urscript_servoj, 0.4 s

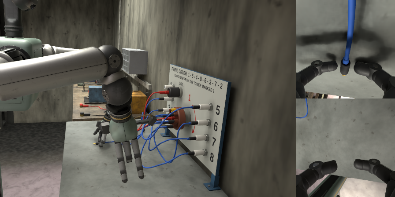R joints 112 91 -100 112 -82 18 -154, 440 -428 257, 21 34 -92, 1 -94 -35, 25, tips 0 -22 128, 23 103 129, 0 20 131, -23 101 130. L joints 92 30 -129 99 -63 11 -112, 409 214 5, -30 7 -95, 1 -100 -8, 25, tips 0 22 129, 23 -102 129, 0 -20 130, -23 -102 130. Torso joints 820. Base. Camera 297 -1124 602, 27 93 -23, 96 -26 6
servoj([1.9475, 1.5894, -1.7404, 1.9616, -1.4233, 0.3137, -2.6818]) # right
rq_move(205) # right
set_thumb([0.000, -0.022, 0.128]) # right
set_index([0.023, 0.103, 0.129]) # right
set_middle([0.000, 0.020, 0.131]) # right
set_ring([-0.023, 0.101, 0.130]) # right
servoj([1.6037, 0.5174, -2.2433, 1.7311, -1.1015, 0.1861, -1.9518]) # left
rq_move(205) # left
set_thumb([0.000, 0.022, 0.129]) # left
set_index([0.023, -0.102, 0.129]) # left
set_middle([0.000, -0.020, 0.130]) # left
set_ring([-0.023, -0.102, 0.130]) # left
set_torso([0.820])
set_base([0.000, 0.000, 0.0000])

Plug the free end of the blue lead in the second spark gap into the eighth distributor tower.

servoj([1.9476, 1.5874, -1.7403, 1.9603, -1.4236, 0.3142, -2.6810]) # right
rq_move(204) # right
set_thumb([0.000, -0.022, 0.129]) # right
set_middle([0.000, 0.021, 0.131]) # right
set_ring([-0.023, 0.102, 0.130]) # right
servoj([1.5866, 0.5240, -2.2264, 1.7233, -1.1117, 0.1739, -1.9606]) # left
rq_move(213) # left
set_thumb([0.000, 0.019, 0.129]) # left
set_middle([0.000, -0.017, 0.131]) # left
set_ring([-0.023, -0.103, 0.129]) # left
set_base([0.000, 0.000, -0.0001])
